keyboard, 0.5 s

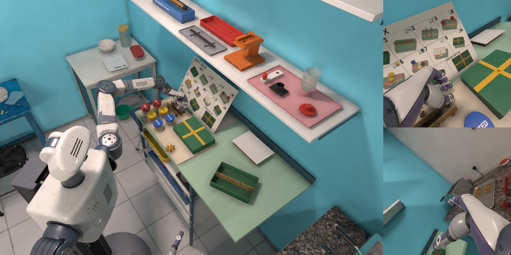R 14 979 345, 68 -3 74, 73 -8 -68, 96, tips 15 -12 123, 21 106 124, 4 106 125, -13 107 122, -28 104 102. L -50 1166 1232, 19 94 -29, -94 9 -33, 12, tips 15 -34 124, 24 -60 125, 7 -61 126, -10 -40 66, -21 -39 60. Camera 1248, 1 74 68, 100 -1 0

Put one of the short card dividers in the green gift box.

L> a18 f14 w34 k4 q12 j3
